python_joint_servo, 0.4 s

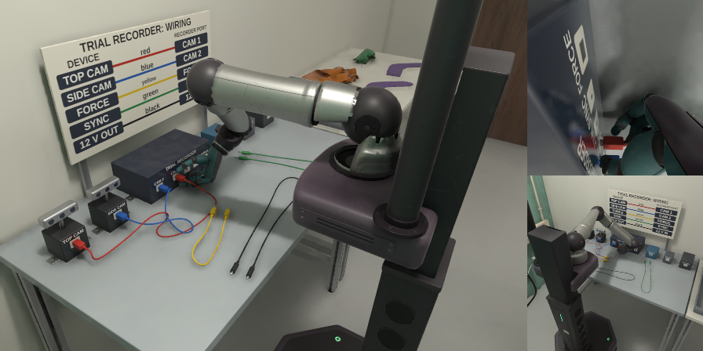R joints -11 87 -50 85 -67 -89 -129, 600 -22 845, 57 81 -12, -25 4 -97, 17, tips 15 25 124, 15 70 125, 6 44 71, -10 41 62, -22 39 57. Torso joints 774. Base. Camera -123 731 1502, 42 -73 -54, -85 -52 3
arm.servo_j([-0.195, 1.521, -0.873, 1.478, -1.166, -1.547, -2.255])
arm.gripper.move(0.017)
arm.move_thumb(0.015, 0.025, 0.124)
arm.move_index(0.015, 0.070, 0.125)
arm.move_middle(0.006, 0.044, 0.071)
arm.move_ring(-0.010, 0.041, 0.062)
arm.move_little(-0.022, 0.039, 0.057)
torso.move(0.774)
base.move(0.000, 0.000, 0.000)

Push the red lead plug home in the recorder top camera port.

arm.servo_j([-0.319, 1.492, -0.947, 1.578, -1.159, -1.411, -2.303])
arm.gripper.move(0.016)
arm.move_index(0.015, 0.068, 0.125)
arm.move_middle(0.006, 0.044, 0.074)
arm.move_ring(-0.010, 0.041, 0.066)
arm.move_little(-0.022, 0.039, 0.059)
